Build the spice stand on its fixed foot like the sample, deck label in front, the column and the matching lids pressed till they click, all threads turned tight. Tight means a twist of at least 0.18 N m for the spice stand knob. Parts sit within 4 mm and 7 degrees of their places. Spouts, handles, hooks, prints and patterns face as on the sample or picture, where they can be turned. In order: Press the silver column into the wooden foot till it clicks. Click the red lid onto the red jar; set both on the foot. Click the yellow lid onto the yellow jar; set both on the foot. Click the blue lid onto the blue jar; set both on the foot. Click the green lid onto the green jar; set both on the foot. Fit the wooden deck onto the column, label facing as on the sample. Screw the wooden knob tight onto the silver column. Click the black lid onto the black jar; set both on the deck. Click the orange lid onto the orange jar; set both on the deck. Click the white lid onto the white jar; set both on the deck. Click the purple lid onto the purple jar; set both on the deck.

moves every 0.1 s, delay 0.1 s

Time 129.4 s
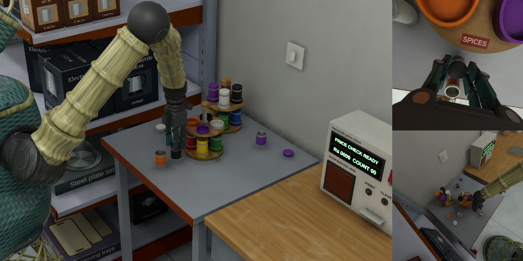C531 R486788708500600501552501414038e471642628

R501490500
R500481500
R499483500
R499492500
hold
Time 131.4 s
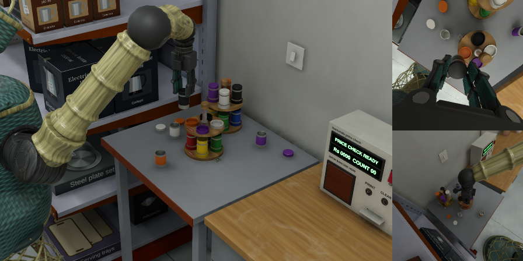C531 R494740728500600500589500454038e472642617

R539477516500483500500
R534492512500486500500
R526508509501489500500
R515527505500492499500
R507539502500495499500e513515505
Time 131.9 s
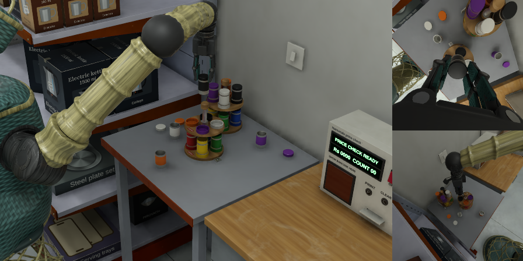C531 R512732736499600500598501480038e481650623

R501541500
R499535500
R499524500
R499515500
R499508500
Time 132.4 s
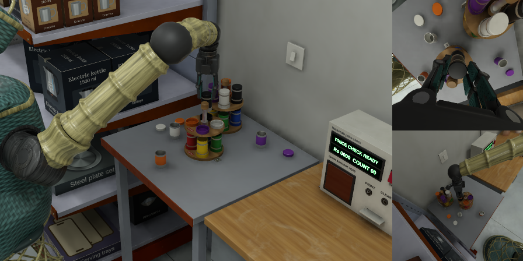C531 R514751736499600500599501485038e485656626

R499504500
hold
hold
hold
hold
R500500500
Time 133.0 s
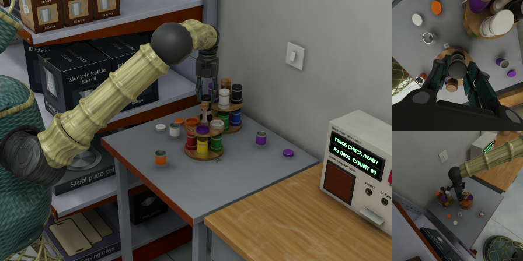C531 R514753736499600500599501485038e486657626

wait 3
R500504500
R500508500
R499512500
R499513500e505506501
R499510500
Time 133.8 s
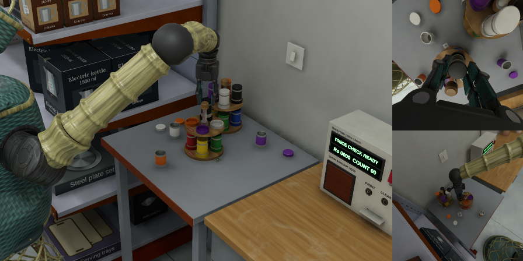C531 R514757736500600500599500485038e486657627

R500507500500500500510
R500503500500500500509
hold
hold
hold
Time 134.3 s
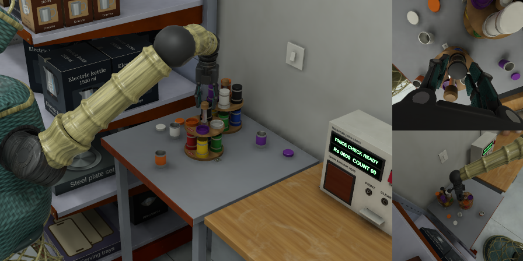C531 R514760736499600500599501485047e488659627

hold
R499492500
R499483501
R497472504500498500500
R493468510500496500500
R486479520500495500500e494496512
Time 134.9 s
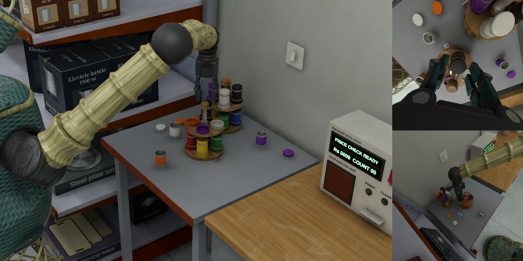C531 R513751737499600500599501486047e486657627

R480497530500494500500e496502524
R477516536500494500500e497507534
R475528538500493500503e498512538
R476536535500493500500e500516538
R478541532500493500506e501518537
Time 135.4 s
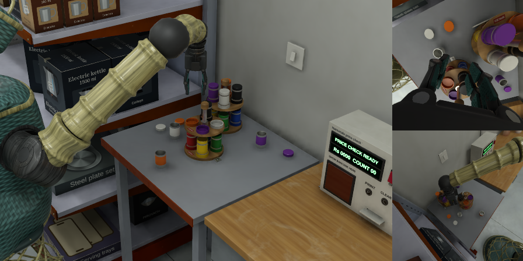C531 R502756754499600500600501498050e483658640

R480544529500492500500e501520535
R481546528501492500500e501522534
R482548526501493500500e501524533
R484547524501493500500e501525532
R486542520501493500500e501523528
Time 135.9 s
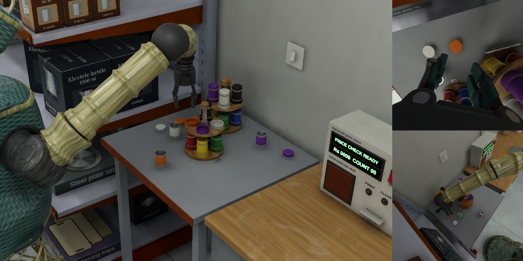C531 R492780769499600499599501512053e483669660

R489535516501495500500e501520522
R492526510501497500500e500515516
R496517506500498499500e500510509
R498509503e501506505
R499505501e501503502
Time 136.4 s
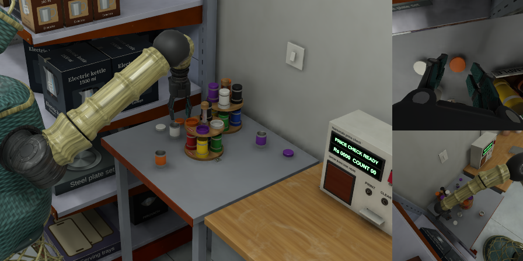C531 R488795776500600499598500519053e483679671

hold
hold
hold
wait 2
R500505500501500500500
R500509499502500501500
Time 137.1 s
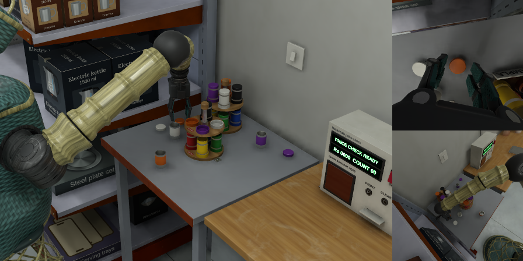C531 R488796776500600500598500519053e484680671

R500512499
R500511500
R499508500
R499504501
R500502500
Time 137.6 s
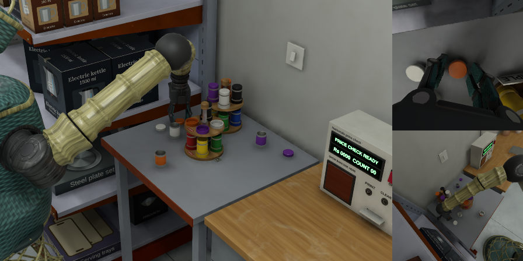C531 R488801776499600501598500519053e485682672

hold
hold
hold
R499499500500500499460
R500499500500500499460
R500499500500500500460
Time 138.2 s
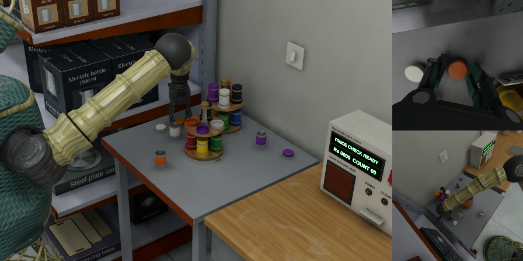C531 R488801776500600501598500519049e485682672

R500500500500500500460
hold
hold
hold
hold
hold
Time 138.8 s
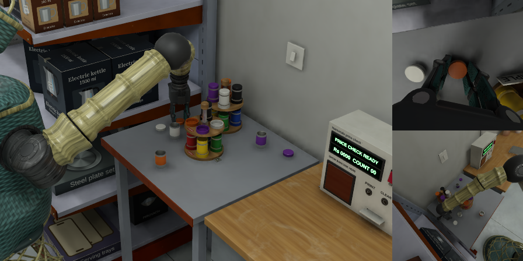C531 R488801776500600501598500519037e484682672

hold
hold
R500501500
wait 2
R500494500
R500486499
R498472494500497500500
R496464486500495500500
R494465472500494500500e504476466
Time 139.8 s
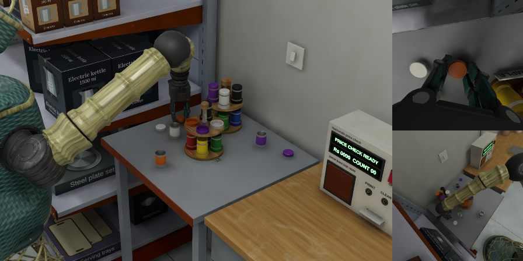C531 R488795775500600501598500521037e484678669

R492472459500493501500
R491482452500492501500
R490490449499492501500
R489495448499492500500e508486456
R489496447499492500500e508488454
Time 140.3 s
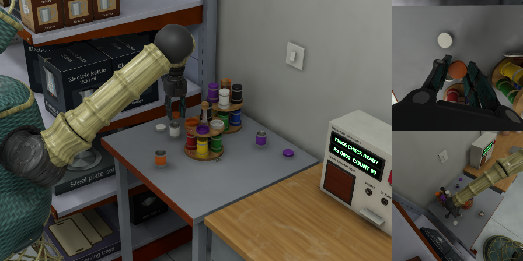C531 R483782754500600502594500533037e486666648

R490497447499492501500e506490454
R490497447499492501500e505492453
R489497448499492500500e504493452
R489497447499492500500e503494451
R490498447499493500500e503497451
